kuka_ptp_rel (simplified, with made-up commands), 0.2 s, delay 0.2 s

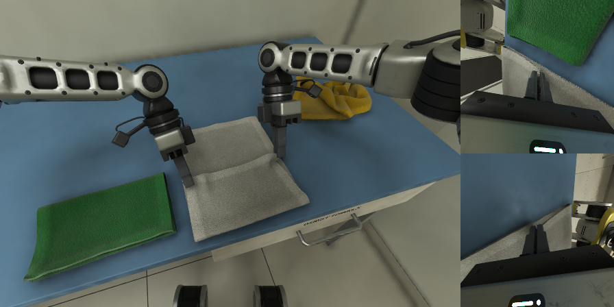R joints 85 15 -105 61 114 -103 -63, 429 -118 831, -57 -10 -82, -77 -28 57, 2. L joints 89 35 -109 95 124 -73 -20, 350 93 829, -50 -29 -82, 77 28 -57, 3. Torso joints 358. Base. Head 0 52. Camera 115 0 1224, 62 0 -79, 0 -100 0

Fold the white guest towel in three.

R: PTP_REL {A1 -0.08, A2 0.31, A3 0.00, A4 -0.63, A5 -0.33, A6 -0.27, A7 -0.90}
R: GRIP(0.0)
L: PTP_REL {A1 -0.05, A2 0.05, A3 0.04, A4 -0.26, A5 0.01, A6 -0.18, A7 -0.24}
L: GRIP(0.4)
